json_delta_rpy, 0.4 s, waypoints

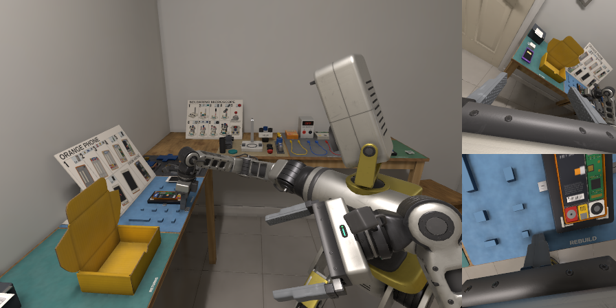R 299 -548 796, 13 -13 -98, -69 -73 0, 0. L 427 41 1034, 56 -71 -42, -57 -70 43, 110. Camera 686 258 1322, -58 -74 -34, -78 62 -2

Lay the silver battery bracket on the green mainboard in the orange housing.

{"right": {"position": {"x": -7.0, "y": 5.7, "z": -0.5}, "rotation": {"roll": 0.2, "pitch": 0.3, "yaw": 0.0}}, "left": {"position": {"x": 0.1, "y": -0.5, "z": 0.0}}}
